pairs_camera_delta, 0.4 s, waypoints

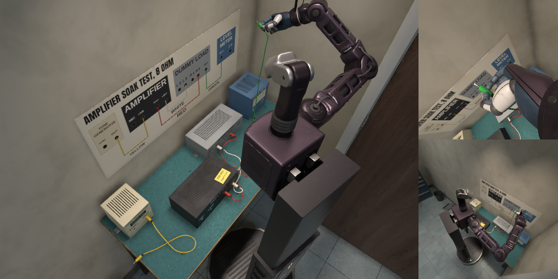R 190 -413 1075, -88 48 7, -19 -46 87, 1, tips 15 28 91, 15 47 92, 5 37 53, -8 36 47, -18 35 43. Base. Camera 1234, -2 -63 -78

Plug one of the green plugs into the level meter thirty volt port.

position x=+27 y=-19 z=+27 rotation rx=+0.0 ry=+2.8 rz=+3.7 grip=-1 thumb thumb_x=+3 thumb_y=+16 thumb_z=-8 index index_x=+4 index_y=-16 index_z=-12 middle middle_x=+0 middle_y=+0 middle_z=+1 ring ring_x=+0 ring_y=-1 ring_z=+0 little little_x=+0 little_y=+0 little_z=+0 | base forward=+0 left=+0 turn_left=+0.0
